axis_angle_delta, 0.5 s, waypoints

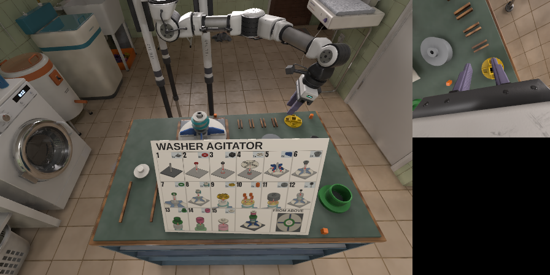R 601 485 108, -6 -26 -96, -97 24 0, 41. Base. Camera 1147 185 627, -62 -5 -78, 0 100 -7

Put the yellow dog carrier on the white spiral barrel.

position: -1.2 5.2 -3.0; rotation: 0.99 -0.16 -0.04 0.9
base: 0.0 0.0 0.0
